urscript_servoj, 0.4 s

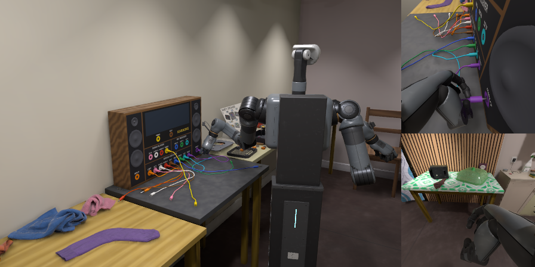R joints -26 14 9 136 -24 -104 124, 308 -499 136, 49 -24 -84, -61 -78 -13, 10, tips 17 28 107, 26 65 109, 6 44 75, -13 40 67. L joints 38 5 43 62 -44 -93 156, 539 550 46, 43 40 -81, 90 -11 43, 0, tips 17 -39 106, 25 -55 110, 6 -45 63, -13 -42 57. Torso joints 703. Base. Camera -1494 157 702, 95 19 -25, 19 -98 -1
servoj([-0.4528, 0.2357, 0.1590, 2.3818, -0.4108, -1.8098, 2.1727]) # right
rq_move(228) # right
set_thumb([0.017, 0.028, 0.107]) # right
set_index([0.026, 0.065, 0.109]) # right
set_middle([0.006, 0.044, 0.075]) # right
set_ring([-0.013, 0.040, 0.067]) # right
servoj([0.6646, 0.0789, 0.7531, 1.0822, -0.7627, -1.6268, 2.7229]) # left
rq_move(255) # left
set_thumb([0.017, -0.039, 0.106]) # left
set_index([0.025, -0.055, 0.110]) # left
set_middle([0.006, -0.045, 0.063]) # left
set_ring([-0.013, -0.042, 0.057]) # left
set_torso([0.703])
set_base([0.000, 0.000, 0.0000])

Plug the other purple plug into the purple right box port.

servoj([-0.4452, 0.2371, 0.1510, 2.3789, -0.4179, -1.8172, 2.1748]) # right
set_thumb([0.018, 0.027, 0.108]) # right
set_ring([-0.013, 0.040, 0.068]) # right
servoj([0.6782, 0.1061, 0.7539, 1.0442, -0.7566, -1.6072, 2.7222]) # left
set_thumb([0.020, -0.052, 0.098]) # left
set_index([0.024, -0.039, 0.099]) # left
